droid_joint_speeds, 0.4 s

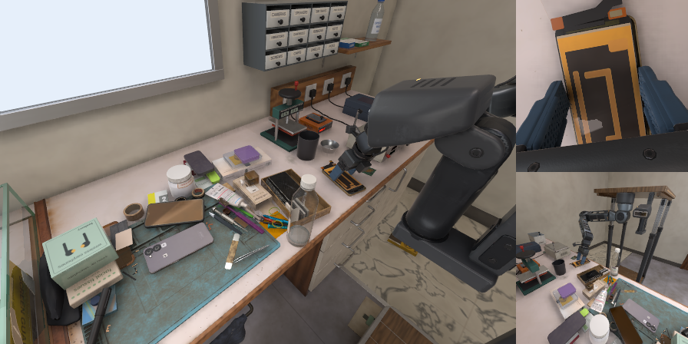R joints 80 86 -114 133 -132 70 77, 708 -144 29, 36 -9 -93, -24 -97 0, 68. Torso joints 259. Camera 415 495 540, 60 -51 -62, -64 -77 1

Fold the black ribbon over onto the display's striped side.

[0.00, -0.01, -0.01, -0.01, -0.01, 0.00, 0.00, 0.12, 0.000]
